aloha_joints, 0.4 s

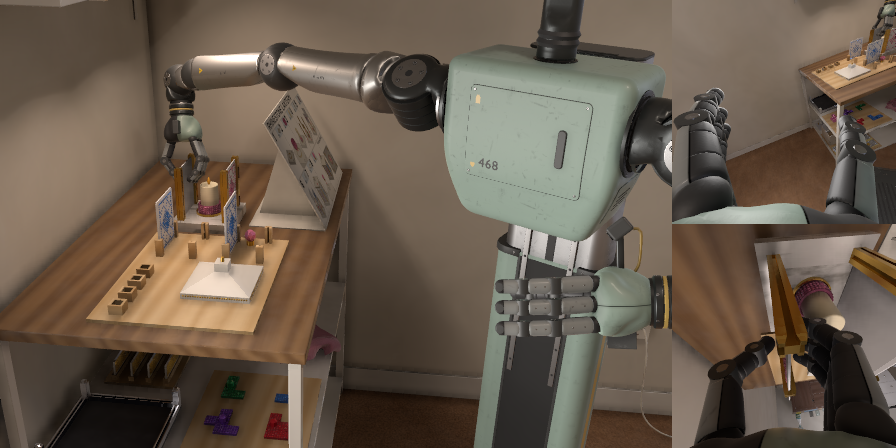R joints 49 96 -125 23 -7 89 -42, 93 -869 936, 24 28 -93, -56 82 10, 20, tips 0 -20 145, 23 17 147, 0 18 147, -23 18 146. L joints -4 56 15 134 -49 22 136, 442 143 1118, 34 -92 -17, -90 -27 -35, 126, tips 0 76 145, 23 -74 147, 0 -74 147, -23 -74 147. Torso joints 726. Base. Camera 1161 421 1536, -73 -56 -40, -62 79 2
[-0.068, 0.981, 0.257, 2.344, -0.860, 0.376, 2.377, 1.00, 0.000, 0.076, 0.145, 0.023, -0.074, 0.147, 0.000, -0.074, 0.147, -0.023, -0.074, 0.147, 0.847, 1.682, -2.183, 0.397, -0.124, 1.548, -0.732, 0.16, 0.000, -0.020, 0.145, 0.023, 0.017, 0.147, 0.000, 0.018, 0.147, -0.023, 0.018, 0.146, 0.726, 0.000, 0.000, 0.000]

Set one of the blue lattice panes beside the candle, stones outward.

[-0.070, 0.981, 0.259, 2.344, -0.860, 0.377, 2.376, 1.00, 0.000, 0.076, 0.145, 0.023, -0.074, 0.147, 0.000, -0.074, 0.147, -0.023, -0.074, 0.147, 0.624, 1.747, -1.963, 0.475, -0.053, 1.542, -0.656, 0.18, 0.000, -0.021, 0.145, 0.023, 0.019, 0.147, 0.000, 0.019, 0.147, -0.023, 0.019, 0.146, 0.726, 0.000, 0.000, 0.000]
